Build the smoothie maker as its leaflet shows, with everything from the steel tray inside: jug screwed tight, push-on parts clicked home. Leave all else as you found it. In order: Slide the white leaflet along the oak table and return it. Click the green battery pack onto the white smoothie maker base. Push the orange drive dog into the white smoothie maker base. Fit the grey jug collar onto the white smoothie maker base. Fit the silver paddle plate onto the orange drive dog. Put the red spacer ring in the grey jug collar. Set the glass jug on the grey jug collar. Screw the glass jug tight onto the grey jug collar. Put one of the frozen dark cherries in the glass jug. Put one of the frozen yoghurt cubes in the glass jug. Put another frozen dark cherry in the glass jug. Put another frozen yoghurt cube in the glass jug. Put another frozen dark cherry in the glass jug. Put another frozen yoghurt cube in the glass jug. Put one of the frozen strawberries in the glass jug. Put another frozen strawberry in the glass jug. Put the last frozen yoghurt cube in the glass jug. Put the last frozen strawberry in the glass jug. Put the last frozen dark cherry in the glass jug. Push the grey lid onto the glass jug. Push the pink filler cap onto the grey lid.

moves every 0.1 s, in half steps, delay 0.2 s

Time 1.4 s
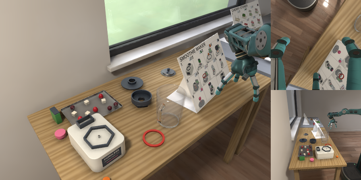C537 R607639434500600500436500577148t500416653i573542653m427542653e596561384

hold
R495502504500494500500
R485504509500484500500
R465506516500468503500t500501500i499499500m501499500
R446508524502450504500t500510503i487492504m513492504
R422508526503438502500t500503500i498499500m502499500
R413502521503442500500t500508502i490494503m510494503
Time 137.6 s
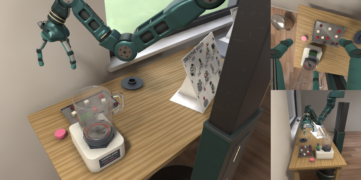C537 R424602439497600501593503536134t500425653i565538653m435538653e490590439

hold
hold
R504506501500498500500t500504500i497498500m503498500 B500500500
R509518505500496500500t500508501i492496502m509495502
R517536511498492499500t500502500i500500499m501499500
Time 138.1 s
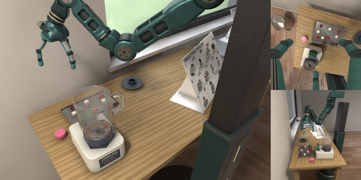C537 R424602439497600501593503536134t500425653i565538653m435538653e490590439

R527550514500488497500t500505499i497498499m503498499
R539568518500484497500t500506499i495497499m501499499
R545578520500482497500t500504499i496498499m505497499
R548586522500480497500t500506500i493496500m508495500
R548588522498480499500t500508500i490494500m511494500
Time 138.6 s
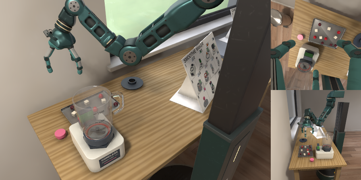C537 R430613442498600500590501544120t500433652i559534653m441534652e497597441

R550588521498480499500t500508500i490494500m511494500
R550586521498480499500t500507500i490494500m511494500
R550586521501480498500t500505500i490494500m510494500
R550588521501482498500t500506500i490494500m506497500
R551588519500482500500t500507500i490494500m507496500
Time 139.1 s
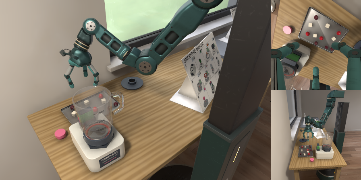C537 R441633447499600500581501558096t500442652i548528653m452528652e513609443

R550586521500482500500t500509500i490494500m510494500
R551586522500482500500t500512500i489494500m510494500
R550582521500482500500t500512500i491495500m510494500
R543572516500484500500t500512500i495497500m504497500
R533558513500488500500t500511500i497498500m504498500
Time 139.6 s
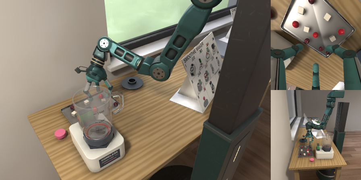C537 R454656453500600500570500571068t500453652i534520653m465520652e527616442

R524540508500492500500t500506498i491495497m508495497
R516524505t500514495i479488491m522487491
R508510503t500501500i498499500m502499500
Rt500509498i493496497m508496497
Rt500495503i512507505m489506505
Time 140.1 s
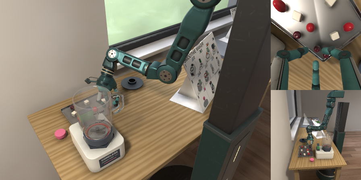C537 R464672456500600500562500579034t500471650i519511650m479512650e534619442

Ri509505503
R500502500t500497502i503502503m496502503
R499512502500498500500t500503501m502499501
R498524503
R498528503t500504500i497498500m504498500
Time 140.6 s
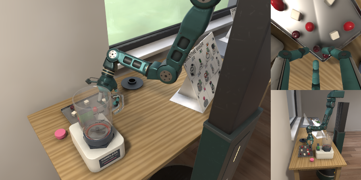C537 R464672456500600500562500579039t500471652i524514652m476514652e535619442

R500526503502500501500t500502499i498499499m502499499
R500520500t500505498i493496497m506496497
R500514500t500501500i499499500m501499500
R499508502t500503499i496498498m504497498
R498506503t500506498i493496497m507496497
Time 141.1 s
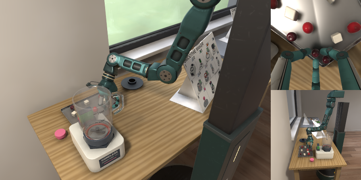C537 R464679457500600500561500579027t500477652i518511651m481511651e534619442

R498510503t500499501i501501501m499501501
R499514502t500501500i498499500m501499500
R500514500t500505498i494497498m506497498
Rt500509496i490494495m510494495
R500502500t500507497
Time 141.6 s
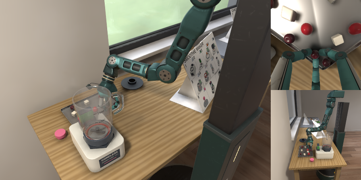C537 R464681458500600500561500579022t500479652i516509651m484509651e534619442

hold
Rt500507498m507496497
hold
hold
hold
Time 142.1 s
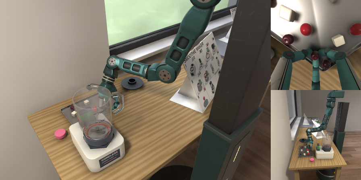C537 R463682458499600500561500579018t500480651i514508650m486508650e534619442

R500490500
R501474498
R498446493
R495424486
R489402469
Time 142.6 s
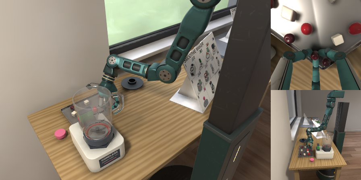C537 R464680457499600500561500579018t500480652i514508650m486508650e534619442

R484388452498500499500
R478384440
R477384434497500500500
R478384430496500502500
R479386428493500502500
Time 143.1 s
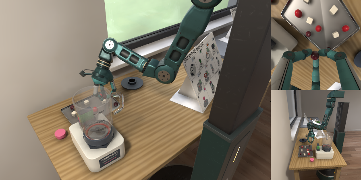C537 R461654448499600500561500579018t500480652i514508650m486508650e530618440

R481388430491500505500
R482390428488498509500
R485392425485496509500
R488394420481494511500
R496404411480488512500t500508496i492494496
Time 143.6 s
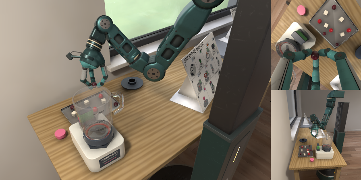C537 R455624429494600494561508579018t500480652i514508650m486508650e517612438

R508422402479482511500i492494496
R519454391476474512500i492494496
R525484386475470513500i492494496
R524514407477476513500i492494496
R515536441480484510500t500506498i494495497m505497498
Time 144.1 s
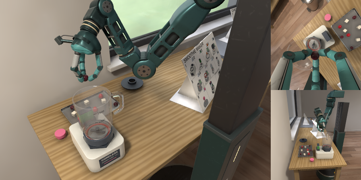C537 R455602404486596475548528583018t500480651i514508651m486508650e508607432

R508544473t500502499i498498499m502499499
R502542494t500499500i501500500m499500500
R500526503t500499500i501501500m499501500
Rt500498500i502501500m498501500
Rt500498500i502501500m498501500
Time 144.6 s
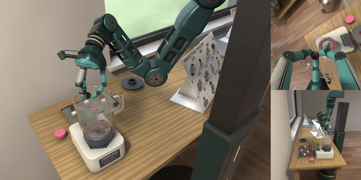C537 R459610389484591461535542584020t500479652i515508651m486508651e519613429

Rt500495500i505503500m495503500
Ri506503501m494503501
Ri506503501m494503501
hold
Rt500499501m497502501
